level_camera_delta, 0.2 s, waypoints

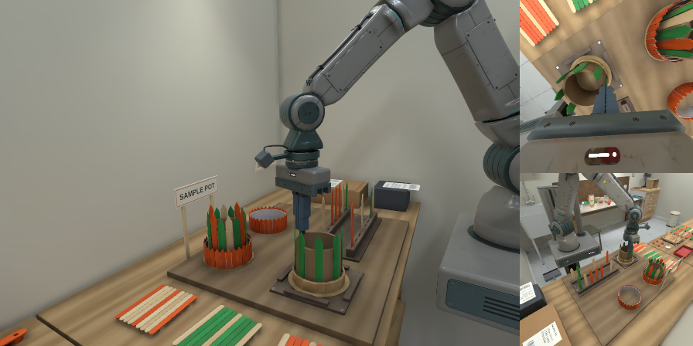R 77 234 576, -1 100 0, -59 0 81, 1. Camera 363, -1 21 98, 100 4 0

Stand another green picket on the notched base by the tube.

R500500500500500500499
